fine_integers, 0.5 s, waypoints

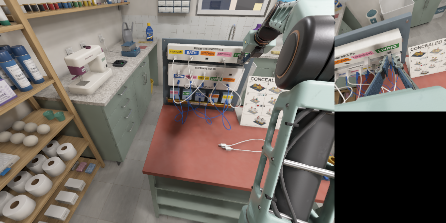R 755 -102 383, 70 1 -71, 0 -100 -1, 13. Base. Camera 3 149 636, 76 13 -64, 17 -99 0
75523,-10227,38262,-28980,38,-11937,1284,0,0,0

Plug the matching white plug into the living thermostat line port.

77529,-10094,38062,-28950,35,-11997,0,-39,-10,0
